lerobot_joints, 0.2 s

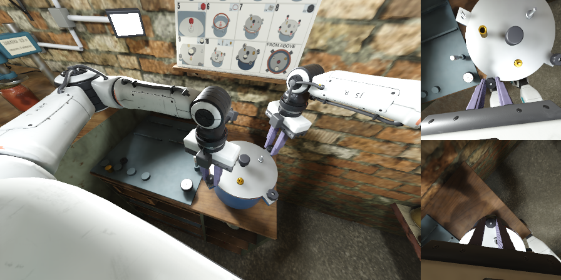R joints 100 6 -107 62 -74 81 99, 551 -30 166, 0 0 -100, -71 -70 0, 28. L joints 88 39 -87 126 89 -92 -98, 343 123 166, 0 0 -100, -7 -100 0, 28. Torso joints 318. Base. Head 25 46. Camera 143 34 568, 63 29 -72, 42 -91 0
{"right_j1.pos": 99.6, "right_j2.pos": 6.1, "right_j3.pos": -106.9, "right_j4.pos": 62.1, "right_j5.pos": -74.2, "right_j6.pos": 80.7, "right_j7.pos": 98.8, "right_grip.pos": 22, "left_j1.pos": 87.5, "left_j2.pos": 39.3, "left_j3.pos": -86.8, "left_j4.pos": 125.6, "left_j5.pos": 89.3, "left_j6.pos": -92.2, "left_j7.pos": -97.6, "left_grip.pos": 22, "t1.pos": 317.6, "forward.pos": 0.0, "left.pos": 0.0, "turn_left.pos": 0.0, "pan.pos": 25.0, "tilt.pos": 46.1}

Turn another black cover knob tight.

{"right_j1.pos": 99.6, "right_j2.pos": 6.1, "right_j3.pos": -106.9, "right_j4.pos": 62.1, "right_j5.pos": -74.2, "right_j6.pos": 80.7, "right_j7.pos": 98.8, "right_grip.pos": 12, "left_j1.pos": 87.4, "left_j2.pos": 39.7, "left_j3.pos": -86.5, "left_j4.pos": 126.1, "left_j5.pos": 89.5, "left_j6.pos": -92.4, "left_j7.pos": -107.5, "left_grip.pos": 12, "t1.pos": 317.7, "forward.pos": -0.1, "left.pos": 0.0, "turn_left.pos": 0.0, "pan.pos": 25.0, "tilt.pos": 46.1}
